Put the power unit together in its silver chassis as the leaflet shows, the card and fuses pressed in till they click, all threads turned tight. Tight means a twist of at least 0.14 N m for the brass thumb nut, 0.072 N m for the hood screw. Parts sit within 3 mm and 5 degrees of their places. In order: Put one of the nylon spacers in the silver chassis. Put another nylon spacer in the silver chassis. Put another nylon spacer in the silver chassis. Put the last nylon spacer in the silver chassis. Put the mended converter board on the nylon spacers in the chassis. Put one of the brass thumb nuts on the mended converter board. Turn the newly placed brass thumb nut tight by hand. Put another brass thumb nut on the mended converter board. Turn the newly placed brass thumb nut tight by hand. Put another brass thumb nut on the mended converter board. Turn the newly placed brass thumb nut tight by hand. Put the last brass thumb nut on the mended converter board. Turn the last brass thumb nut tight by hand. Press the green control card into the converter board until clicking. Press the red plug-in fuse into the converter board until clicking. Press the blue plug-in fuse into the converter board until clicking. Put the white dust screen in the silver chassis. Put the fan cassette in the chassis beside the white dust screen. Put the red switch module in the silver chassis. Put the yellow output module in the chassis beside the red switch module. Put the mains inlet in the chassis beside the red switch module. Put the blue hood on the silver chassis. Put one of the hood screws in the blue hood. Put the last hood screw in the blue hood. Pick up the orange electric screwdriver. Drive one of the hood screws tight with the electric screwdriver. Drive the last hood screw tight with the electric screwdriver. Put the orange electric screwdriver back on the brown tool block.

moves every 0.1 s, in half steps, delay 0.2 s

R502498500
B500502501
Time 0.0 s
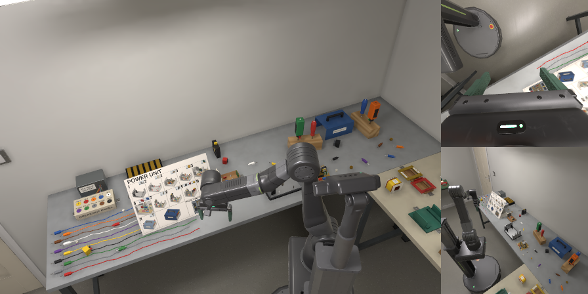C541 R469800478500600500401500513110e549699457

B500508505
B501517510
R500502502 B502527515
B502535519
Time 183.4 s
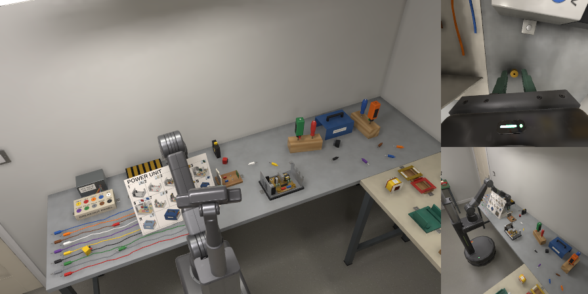C541 R420858591500600500446500584030e427733526

hold
hold
R500498498500500500470
hold
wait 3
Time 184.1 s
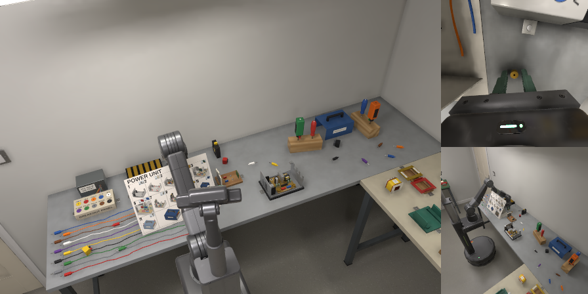C541 R420859591500600500446500584030e427734526

hold
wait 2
R500488498
R500476498
R502454498
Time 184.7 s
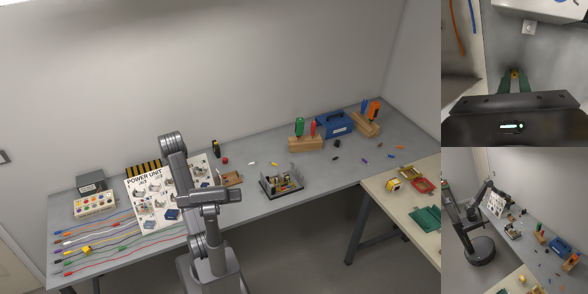C541 R420859591500600500446500584016e427734526

R502436500
R510422503500494500500
R522418506500484500500
R545422514500468500500
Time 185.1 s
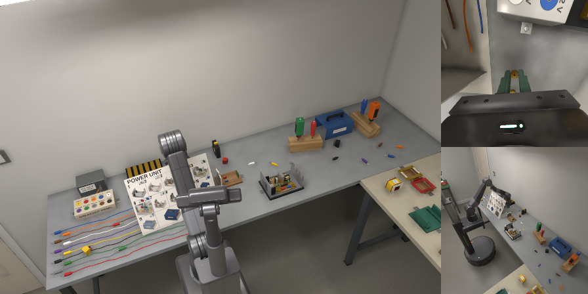C541 R420848591500600500446500584016e429729523

R565426519500452500500
R580424525500438500500
R590420525500430500500
R600432524500424500500
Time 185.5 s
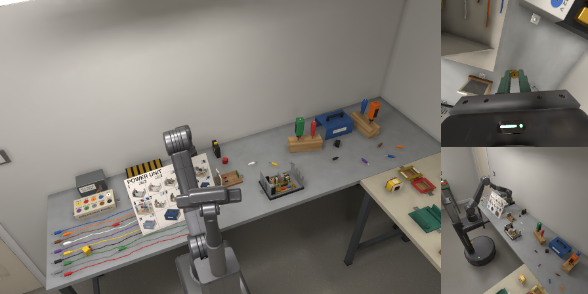C541 R431832595500600500425500566016e435722518

R607452521500418498500
R617476516500408498500
R624492510500402498500
R628504504500400500500
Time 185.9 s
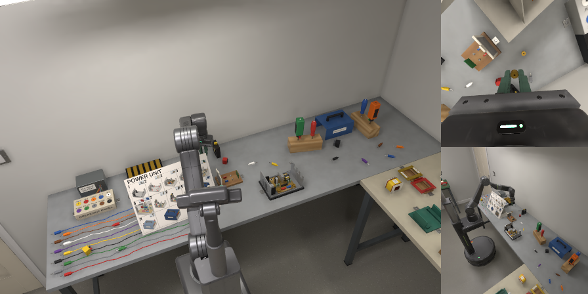C541 R453819600500600500401500514016e446719517

R627508496500398500500
R625510488500398498500
R624510480502398498500
R625512474500398500500
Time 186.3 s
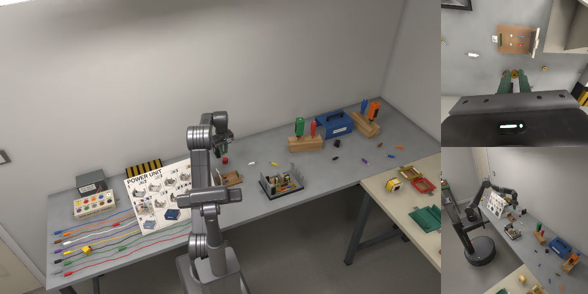C541 R480820601499600500418499443016e459721519

R623510470500398500500
R621508464500400498500
R618504457502402498500
R608502455500408500500
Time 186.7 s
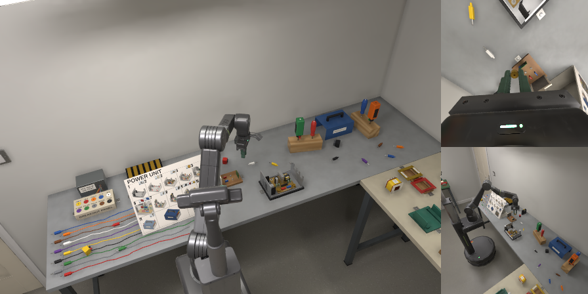C541 R507823595499600500478499403016e471723520

R596502454500418500500
R582502458500430498500
R569502463500440498500
R552514472500454500500
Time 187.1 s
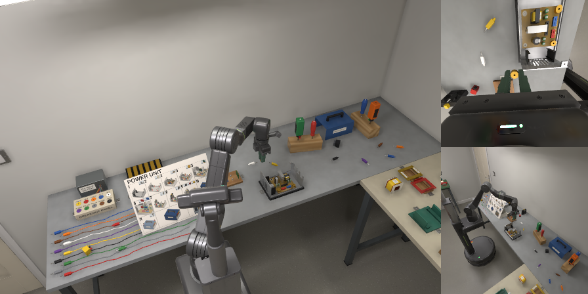C541 R529824586499600500540500408016e483723517

R536530481500468500500
R519550490500484500500
R504566494500494498500
R498574496
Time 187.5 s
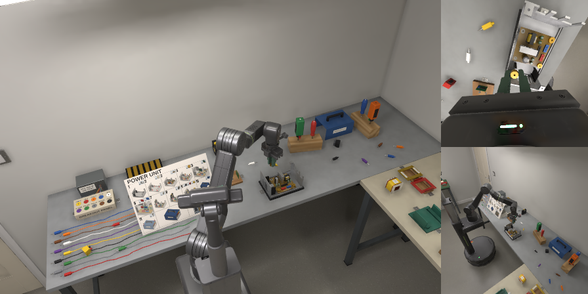C541 R540829581500600500566500425016e490725517

R498572498
R498564498
R498554498
R498536498502500500500
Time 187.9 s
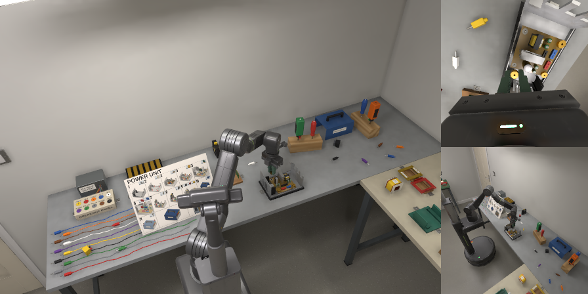C541 R540845581500600499567499425016e492731522

R498520498
R500506498
hold
hold
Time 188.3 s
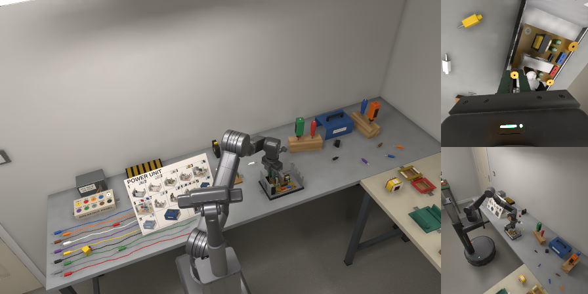C541 R540852581500600500567500425016e494735525

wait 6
R496498496
hold
hold
hold
hold
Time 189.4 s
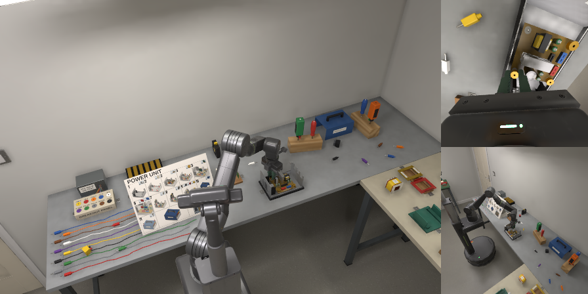C541 R540852581500600500567500425016e494735525

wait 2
R500498498
R502498500
hold
R500500498
R498502498
R498504498
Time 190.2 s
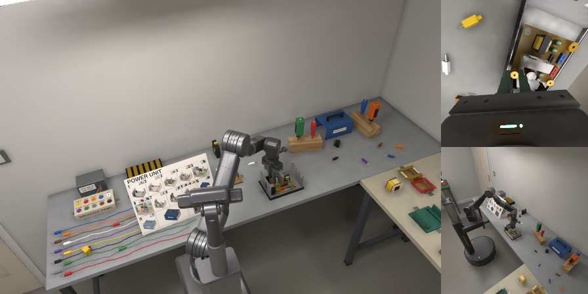C541 R540852581500600500567500425016e494736525

hold
R498502498
R498502498
R498504498
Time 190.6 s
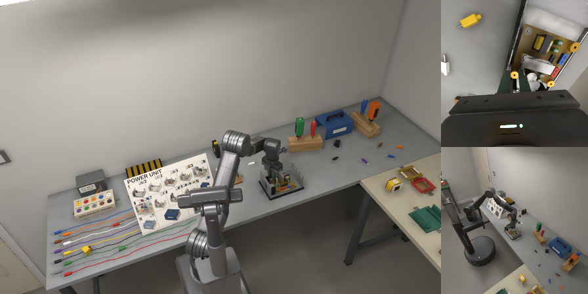C541 R540853581500600500567500425016e494736525

hold
hold
R500500498500516500500
R500500496500534500500
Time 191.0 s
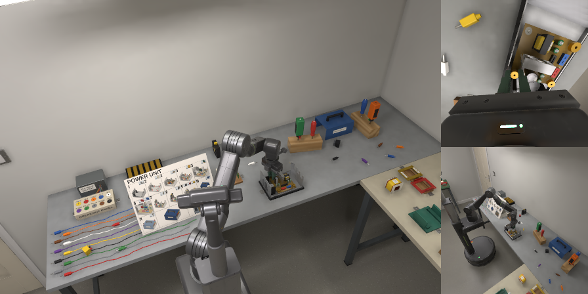C541 R540854581500600500567500425016e494736525

R500500496500550500500
R498500496500560500500
R498500498500564500500
R498500498500564500500
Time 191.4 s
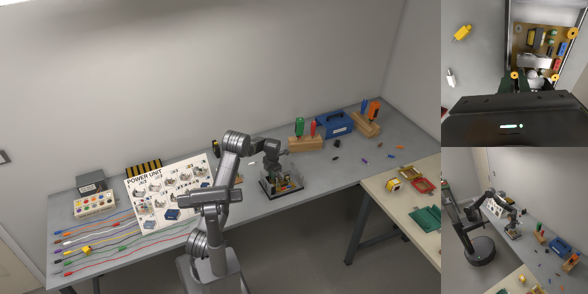C541 R540854581500600500544500410016e494736525

R498500498500554500500
R498500498500542500500
R498500498500524500500
hold
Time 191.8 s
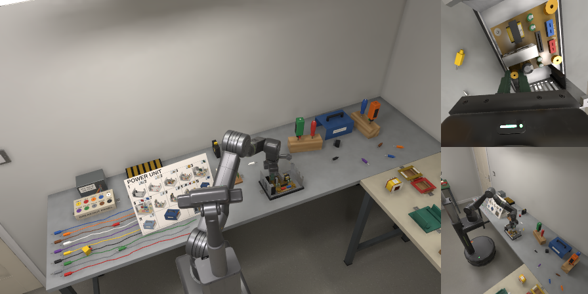C541 R540854581500600500503500400016e494736525

hold
R498500498500500500510
R498500498500500500506
hold
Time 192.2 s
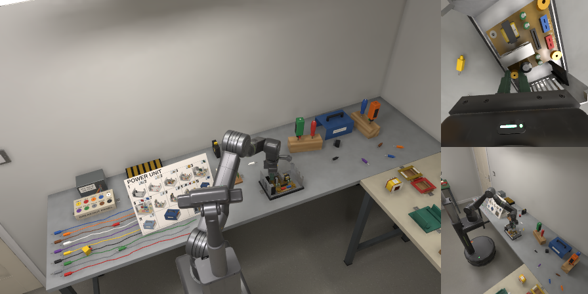C541 R540854581500600500496500400016e494736525

hold
hold
hold
hold
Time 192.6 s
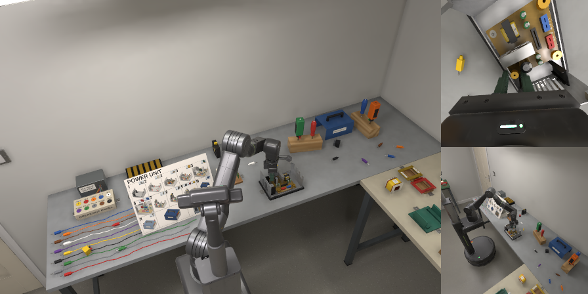C541 R540854581500600500496500400022e494736525

hold
R498488498
R498482498
R498486498
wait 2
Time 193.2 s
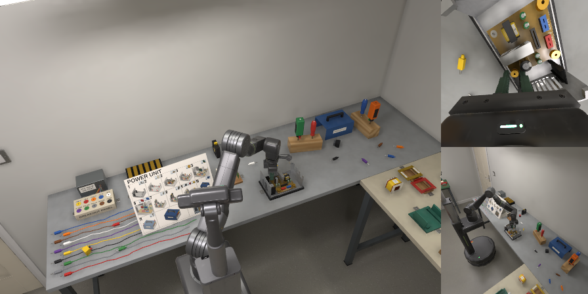C541 R540852581500600500496500400022e494735525

R498498498500500500478
hold
hold
R500502498
R500504498500510500500
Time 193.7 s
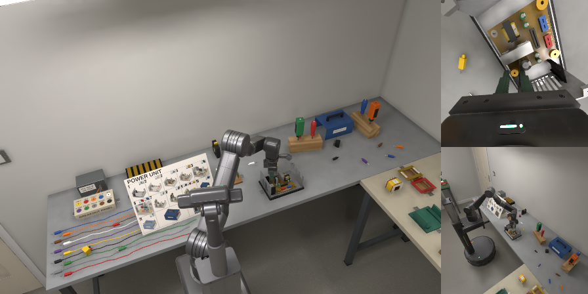C541 R540852581500600500496500400020e494735525

R500506498500526500500
R498504498502562500500
R498504498502598500500
R498504498500616500500
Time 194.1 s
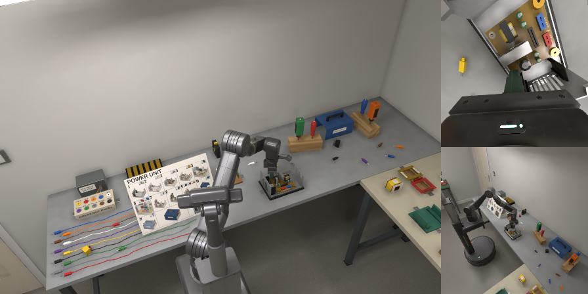C541 R540852581500600500487500401000e494736525

R498504498500620500500
R498504498500620500500
R498504500500622500500
R498504500500622500500
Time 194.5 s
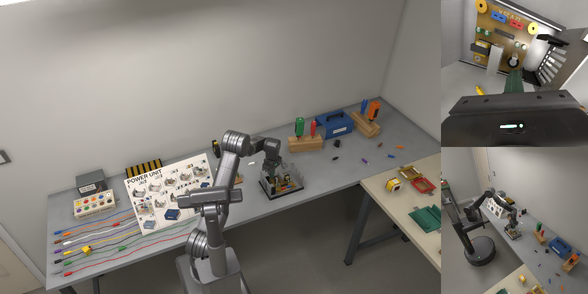C541 R540852581500600500422500438000e494736525

R498504500500620500500
R500504500500620500500
R500504500500620500500
R500504500502620498500
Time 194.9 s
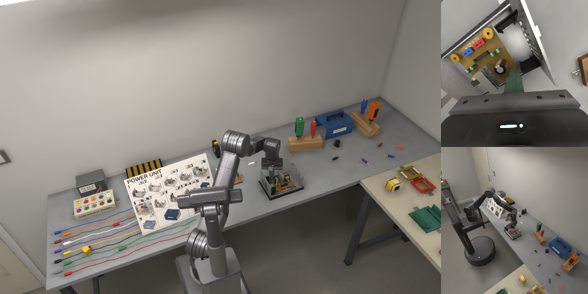C541 R540852581500600500402500521000e494736525

R500504500502622498500
R500504500500622500500
R500504500500620500500
R500504500500620498500
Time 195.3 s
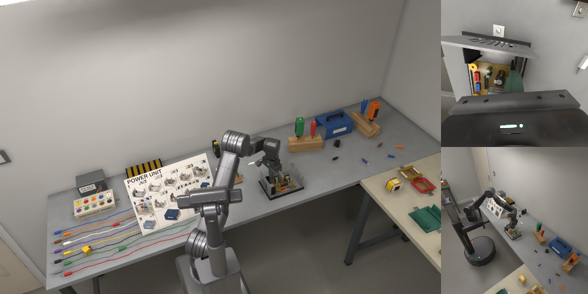C541 R540852581500600500454500589000e494736525

R500504500500622498500
R500504500502622500500
R500504498502620500500
R500504498500620498500
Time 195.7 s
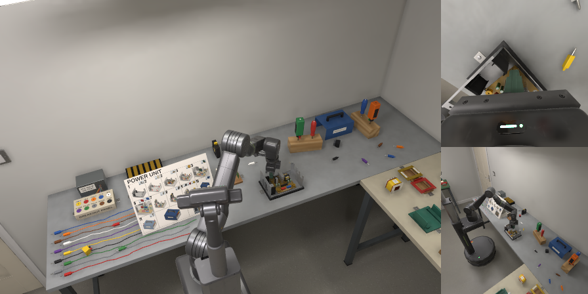C541 R540852581500600499539501592000e494736525

R500504498500620498500
R500504498500620500500
R500504498500614500500
R500504498500574500500
